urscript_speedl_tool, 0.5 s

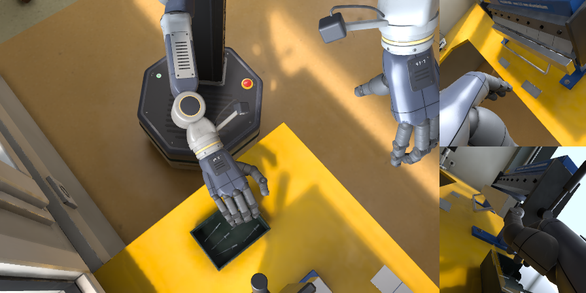R 59 886 163, 36 75 -55, 32 -66 -69, 0, tips 55 91 68, 21 72 125, 4 66 125, -13 68 121, -28 80 109. L 238 583 230, -1 100 -2, -39 2 92, 96, tips 15 12 123, 21 -106 124, 4 -106 125, -13 -107 122, -28 -104 102. Camera 943, 0 95 32, 100 0 0

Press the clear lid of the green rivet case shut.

speedl(in_tool([-0.002, -0.019, 0.019, 0.00, 0.00, 0.00]), a=5) # right
rq_move(255) # right
set_thumb([0.000, 0.000, 0.000]) # right
set_index([0.000, 0.000, 0.000]) # right
set_middle([0.002, -0.004, 0.000]) # right
set_ring([0.000, 0.000, 0.000]) # right
set_little([0.000, 0.000, 0.000]) # right
speedl(in_tool([0.000, 0.001, -0.001, 0.00, 0.00, 0.00]), a=5) # left
rq_move(0) # left
set_thumb([0.000, 0.000, 0.000]) # left
set_index([0.000, 0.000, 0.000]) # left
set_middle([0.000, 0.000, 0.000]) # left
set_ring([0.000, 0.000, 0.000]) # left
set_little([0.000, 0.000, 0.000]) # left
